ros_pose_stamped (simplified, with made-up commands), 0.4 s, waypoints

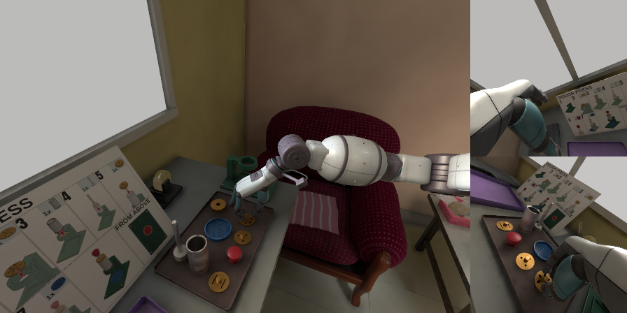R 507 -516 40, 6 1 -100, 97 22 6, 17, tips 21 39 153, 34 77 155, 9 76 155. L 761 -54 503, 0 0 -100, -100 0 0, 119, tips 22 14 152, 30 -130 154, 6 -130 154. Camera 473 1 584, 12 -84 -53, -99 -14 -1
right_pose: {position: {x: 0.5074, y: -0.5159, z: 0.0403}, orientation: {x: 0.622, y: 0.782, z: 0.023, w: 0.020}}
right_gripper: {position: 0.0165}
right_thumb: {thumb_x: 0.0215, thumb_y: 0.0394, thumb_z: 0.1530}
right_index: {index_x: 0.0339, index_y: 0.0765, index_z: 0.1547}
right_middle: {middle_x: 0.0089, middle_y: 0.0760, middle_z: 0.1547}
left_pose: {position: {x: 0.7607, y: -0.0535, z: 0.5033}, orientation: {x: -0.707, y: 0.707, z: -0.001, w: 0.001}}
left_gripper: {position: 0.1190}
left_thumb: {thumb_x: 0.0215, thumb_y: 0.0135, thumb_z: 0.1519}
left_index: {index_x: 0.0299, index_y: -0.1297, index_z: 0.1536}
left_middle: {middle_x: 0.0058, middle_y: -0.1302, middle_z: 0.1545}

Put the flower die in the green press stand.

right_pose: {position: {x: 0.5073, y: -0.5148, z: 0.0281}, orientation: {x: 0.622, y: 0.782, z: 0.024, w: 0.020}}
right_gripper: {position: 0.0115}
right_thumb: {thumb_x: 0.0215, thumb_y: 0.0428, thumb_z: 0.1525}
right_index: {index_x: 0.0333, index_y: 0.0741, index_z: 0.1541}
right_middle: {middle_x: 0.0089, middle_y: 0.0732, middle_z: 0.1542}
left_pose: {position: {x: 0.7608, y: -0.0538, z: 0.5035}, orientation: {x: -0.707, y: 0.707, z: -0.001, w: 0.001}}
